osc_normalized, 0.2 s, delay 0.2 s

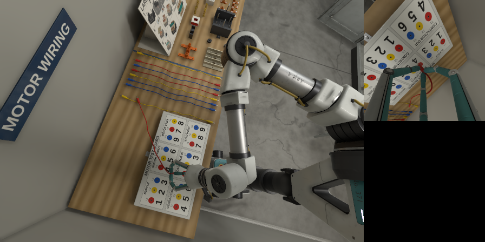R 522 -15 146, 46 3 -89, 88 8 46, 10, tips 0 -20 200, 6 1 196, -8 1 196. Base. Camera 565 -60 847, -10 -25 -96, -99 -7 12

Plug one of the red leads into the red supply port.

[0.143, 0.267, -0.036, 0.023, -0.086, 0.027, 0.89, 0.000, 0.000, 0.000, 0.000, 0.000, 0.000, 0.000, 0.000, 0.000, 0.000, 0.000, 0.000]
